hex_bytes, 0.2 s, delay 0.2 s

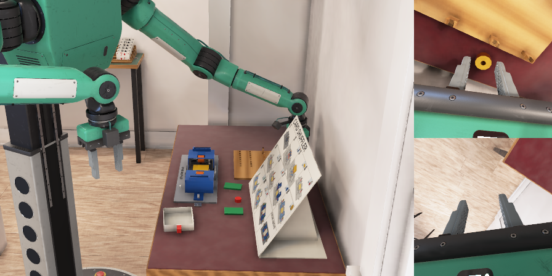R -234 572 1093, 1 100 0, 79 -1 62, 50. L 346 870 1788, 5 100 2, -22 -1 98, 40. Base. Camera 902, 0 41 91, 100 0 0

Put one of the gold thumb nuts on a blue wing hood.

8008008008008008008C0808805821800800800A35800800800
